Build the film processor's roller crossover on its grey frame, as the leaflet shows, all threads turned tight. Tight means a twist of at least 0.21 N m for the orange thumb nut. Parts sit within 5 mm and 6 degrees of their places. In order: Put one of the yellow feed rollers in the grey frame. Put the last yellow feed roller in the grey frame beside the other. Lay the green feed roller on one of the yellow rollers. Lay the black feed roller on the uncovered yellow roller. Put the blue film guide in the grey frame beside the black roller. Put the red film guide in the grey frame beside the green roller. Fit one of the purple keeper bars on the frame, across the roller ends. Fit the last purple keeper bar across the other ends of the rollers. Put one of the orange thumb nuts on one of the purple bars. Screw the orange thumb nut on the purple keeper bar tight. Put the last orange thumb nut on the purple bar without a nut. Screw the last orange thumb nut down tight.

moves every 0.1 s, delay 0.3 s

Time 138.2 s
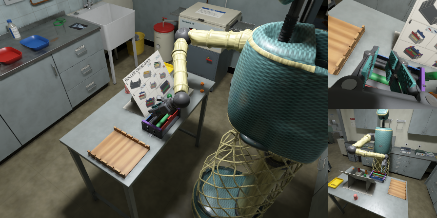C545 R489735488436569533545499589028e535666585

R531496541499484491500
R531498541499484491500
R531498540499484491503
R531499540500484491500
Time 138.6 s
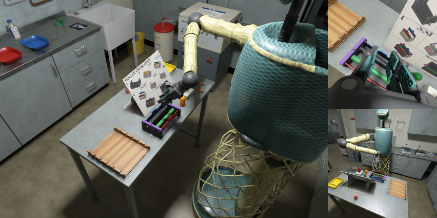C545 R502729505438577515522499598031e557653610

R531501540500484492500e575479530
R531502540501484492500e574482524
R531503541501484491500
R531504541502483491500
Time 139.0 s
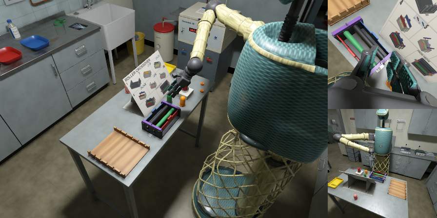C545 R516728523447585500498499600034e587640628

R530505540503484491500
R530507540503484491503
R531508541504484492500e555498502
R531509542504484492500e553506500
